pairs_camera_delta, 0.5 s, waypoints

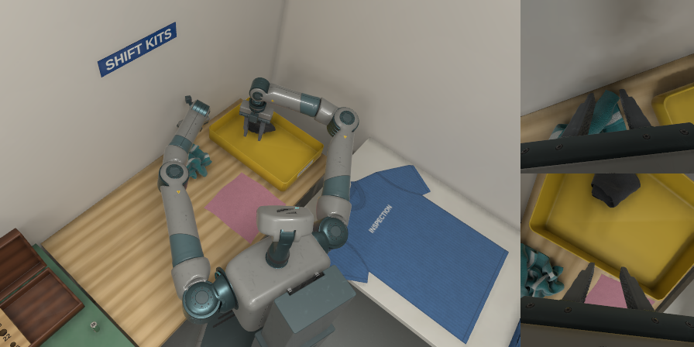R -32 -164 1719, -12 59 80, 95 30 -9, 52. L -330 -176 1812, -35 28 90, 78 -44 44, 51. Base. Camera 2253, 11 -59 -80

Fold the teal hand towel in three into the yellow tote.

R: position x=-4 y=+3 z=-3 rotation rx=+0.0 ry=-1.0 rz=-1.1 | L: position x=-6 y=+27 z=+39 rotation rx=-0.1 ry=+0.9 rz=+2.8 | base forward=+0 left=+0 turn_left=+0.0
